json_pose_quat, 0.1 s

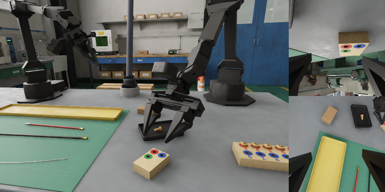R 254 -73 196, 17 55 -82, 92 20 33, 66. L 507 164 51, 62 -48 -62, 65 76 5, 66. Camera 887 186 255, -95 -12 -28, -12 99 -3
{"right": {"position": [0.254, -0.073, 0.196], "rotation": [0.098, -0.564, -0.768, -0.285], "gripper": 0.066}, "left": {"position": [0.507, 0.164, 0.051], "rotation": [0.416, 0.321, 0.841, -0.128], "gripper": 0.066}}

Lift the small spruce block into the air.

{"left": {"position": [0.507, 0.165, 0.051], "rotation": [0.417, 0.320, 0.841, -0.129]}}
